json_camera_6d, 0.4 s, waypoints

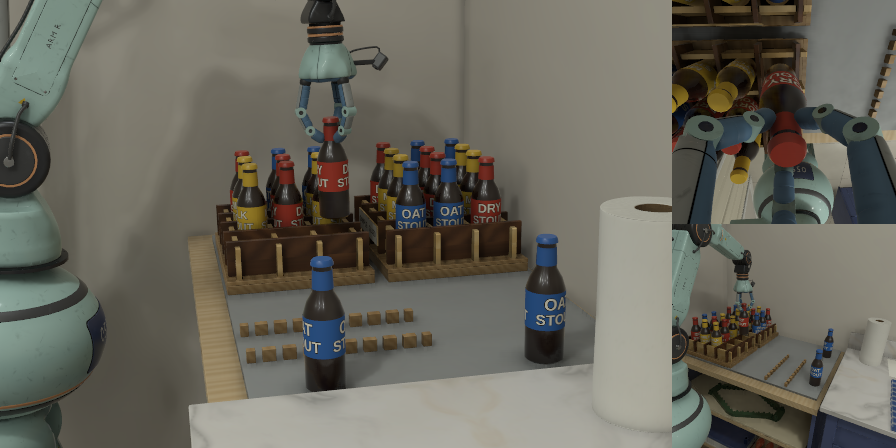R -7 -150 1585, 6 97 22, -35 22 -91, 19, tips 0 -16 145, 15 10 145, -16 9 145. Base. Camera 511, -3 -97 -25
{"arm": {"position": [-0.007, -0.150, 1.585], "rotation": [0.936, 0.020, -0.352, -0.347, 0.223, -0.911], "gripper": 0.019, "thumb": [0.000, -0.016, 0.145], "index": [0.015, 0.010, 0.145], "middle": [-0.016, 0.009, 0.145]}, "base": [0.000, 0.000, 0.000]}

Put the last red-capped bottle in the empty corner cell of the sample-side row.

{"arm": {"position": [-0.009, -0.145, 1.592], "rotation": [0.936, 0.018, -0.352, -0.347, 0.217, -0.912], "gripper": 0.019, "thumb": [0.000, 0.011, 0.126], "index": [-0.017, -0.012, 0.117], "middle": [0.017, -0.010, 0.117]}, "base": [0.000, 0.000, 0.000]}
